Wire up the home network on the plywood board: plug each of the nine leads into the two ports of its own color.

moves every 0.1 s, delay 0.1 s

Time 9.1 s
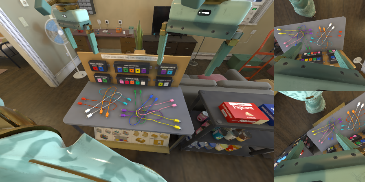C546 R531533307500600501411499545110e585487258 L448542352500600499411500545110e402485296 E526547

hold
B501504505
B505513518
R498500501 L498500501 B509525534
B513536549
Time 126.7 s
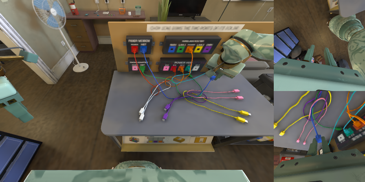C551 R599582344529590532428498570016e627518270 L422562281487598483580500441034e367518253 E500551

R451475502502475501500
R450477505503475500500
R450479509505475499500
R450481514506476498500
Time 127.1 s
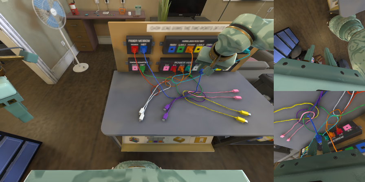C551 R578571345516588544408497540016e624513273 L422562281487598483580500441034e367518254 E500551

R452483519506477498500
R456487529506479498500
R462491537506482498500
R473496539504489499500
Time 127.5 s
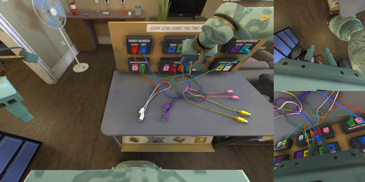C551 R558565356503584555400499507016e616509281 L422562281487598483580500441034e367518254 E500551

R486501535
R494502527501499500500
R499502518
R501501510
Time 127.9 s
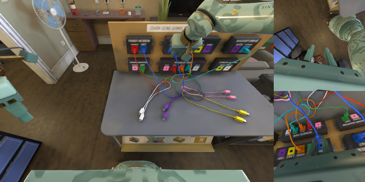C551 R552565369500583556400500500016e607510290 L422562281487598483580500441034e367518253 E500551

R501500505
hold
hold
R500500499
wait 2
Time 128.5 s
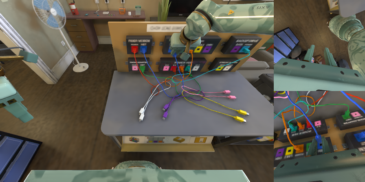C551 R552565371500582557400499501016e605511291 L422562281487598483580500441034e367518253 E500551

hold
R501500508499500500500
R501501517
R500501518499501500500
R500500516
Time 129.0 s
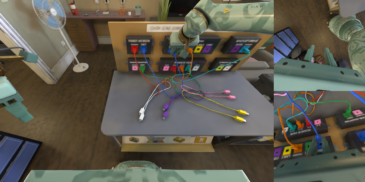C551 R552566377500583555400499501016e602512294 L422562281487598483580500441034e367518253 E500551

R500499515
R500499515501500500500
R500499517503500500500
R501500521505500499500
